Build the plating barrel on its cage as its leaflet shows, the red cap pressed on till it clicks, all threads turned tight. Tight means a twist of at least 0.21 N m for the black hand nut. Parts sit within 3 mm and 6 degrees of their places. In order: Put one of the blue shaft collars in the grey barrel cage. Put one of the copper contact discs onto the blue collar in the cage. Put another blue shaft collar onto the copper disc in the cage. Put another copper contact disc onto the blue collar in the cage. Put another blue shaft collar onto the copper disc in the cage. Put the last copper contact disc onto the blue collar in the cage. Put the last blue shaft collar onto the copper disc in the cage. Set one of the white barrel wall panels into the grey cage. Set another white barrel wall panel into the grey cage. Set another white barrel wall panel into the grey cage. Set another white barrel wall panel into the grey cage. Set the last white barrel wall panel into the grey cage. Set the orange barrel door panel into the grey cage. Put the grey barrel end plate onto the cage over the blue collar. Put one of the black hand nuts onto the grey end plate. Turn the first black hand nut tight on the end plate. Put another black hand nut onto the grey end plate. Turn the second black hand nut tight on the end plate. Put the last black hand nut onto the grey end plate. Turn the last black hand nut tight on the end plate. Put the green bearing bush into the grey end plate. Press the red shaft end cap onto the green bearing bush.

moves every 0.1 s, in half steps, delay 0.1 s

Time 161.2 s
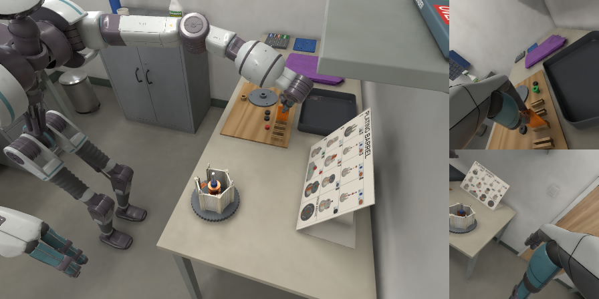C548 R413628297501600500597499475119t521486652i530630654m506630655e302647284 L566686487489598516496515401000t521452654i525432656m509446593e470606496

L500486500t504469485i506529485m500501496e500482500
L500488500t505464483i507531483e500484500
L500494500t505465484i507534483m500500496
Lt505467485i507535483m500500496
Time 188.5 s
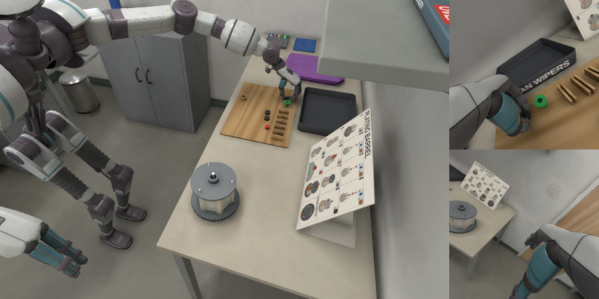C548 R413628297501600500597499475119t521486652i530630654m506630655e302647284 L580705535500600500403500525019t521462653i534424655m509422655e450614562

L500484500t504465486i497516494m499515493e500484503
Lt504466486i497518493m499516493
L500492500t503467487
hold
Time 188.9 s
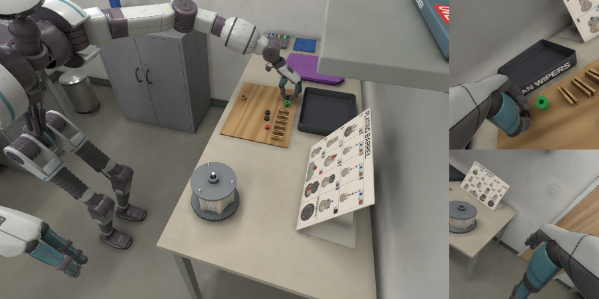C548 R413628297501600500597499475119t521486652i530630654m506630655e302647284 L580703535500600500403500525016t522459653i534424655m508422654e450612562

Lm500517493
L500496500
L499476499
L497452492500498500500
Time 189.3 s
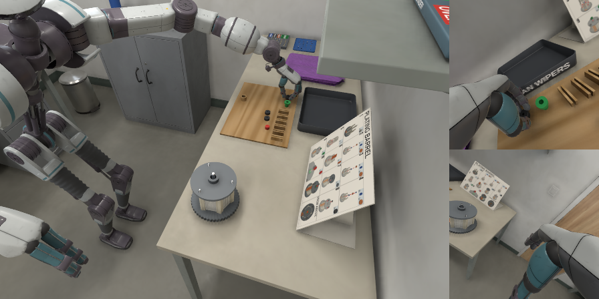C548 R413628297501600500597499475119t521486652i530630654m506630655e302647284 L580701535500600500403500525015t521459653i534425654m508422655e449611563

L485436467500488500500
L472434440500478500500
L461452421500472500500e491448514
L458474412500468500500e494482508
